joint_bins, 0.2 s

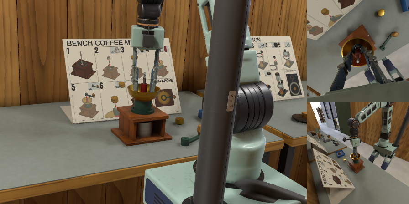R joints -5 21 -12 98 5 62 14, 509 -40 170, 0 0 -100, -38 -92 0, 38. Torso joints 248. Base. Camera -557 526 506, 83 -47 -31, -47 -88 7

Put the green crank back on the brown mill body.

128 125 128 124 127 135 129 70 128 128 128 128
